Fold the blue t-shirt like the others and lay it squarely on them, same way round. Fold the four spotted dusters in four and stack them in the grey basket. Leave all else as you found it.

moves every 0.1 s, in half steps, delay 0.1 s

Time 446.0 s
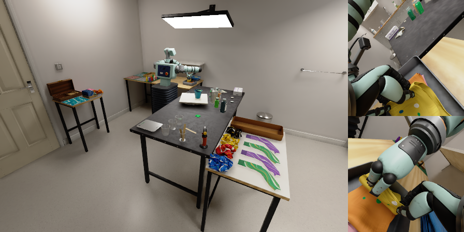C528 R577694994495600504424493565000t514528604i518539605m506540604e599635907 L566694977494600503411493544000t512471604i517458605m504459606e485613991

R510504490 L508504492
R515508487 L513508487
R518512486 L518512484
R520514484 L520516484
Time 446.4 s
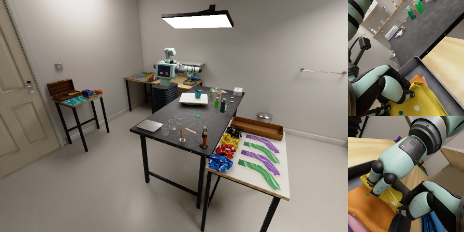C528 R580696991495600504424493565000t514528604i518539605m506540604e600637905 L570696974493600503411493544000t512471604i517458605m504459606e488616988

R520516484e501508496 L520516484
R520518486e500506498 L518516484500500498500
R517516487498500498500 L516516485
R513512489 L511514488
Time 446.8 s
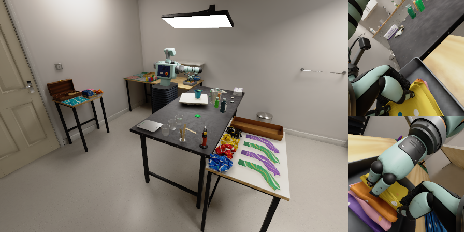C528 R584700988495600504424493565000t514528604i518539605m506540604e600638903 L574700971494600503411493544000t512471604i517458605m504459606e492622984

R508506492 L506508491498500498500
R505504495 L503504495
R501500496 L498500498500500498500
hold
